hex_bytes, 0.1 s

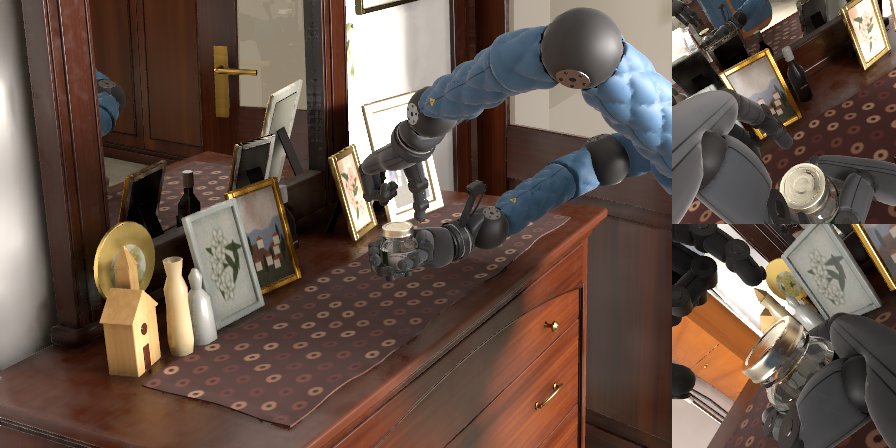R 56 581 1636, -34 10 -93, -94 2 34, 14, tips 19 31 120, 26 72 123, 6 52 118, -14 43 57. L 70 493 1662, 10 96 25, 74 10 -67, 41, tips 16 -7 123, 27 -85 125, 6 -44 75, -13 -41 66. Camera 688, -2 30 95, 100 5 0

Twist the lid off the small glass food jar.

7FF7FC80783F7FA7F8FFF7FB7F180880080C80680080C81080080080080B7EC81C79E72B8B2920800800800800800800800800800800800800
